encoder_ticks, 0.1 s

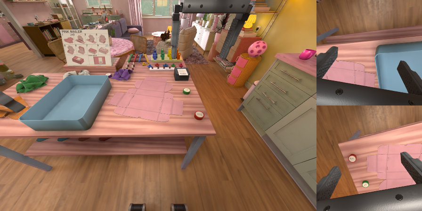R joints 135 28 -103 92 -50 98 -118, 392 -98 1228, 0 0 -100, 0 100 0, 110. L joints 27 95 -4 110 110 -104 2, 326 408 1123, 5 -15 -99, 37 92 -12, 110. Torso joints 443. Base. Head 0 45. Camera 121 0 1318, 71 0 -71, 0 -100 0
3583,2362,873,3096,1473,3158,710,110,2352,3130,2005,3304,3299,869,2071,110,443,0,0,2048,2048,2561

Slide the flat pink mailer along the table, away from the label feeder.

3583,2363,872,3096,1473,3158,710,110,2427,3005,1907,3331,3201,854,1976,110,443,0,0,2048,2049,2561
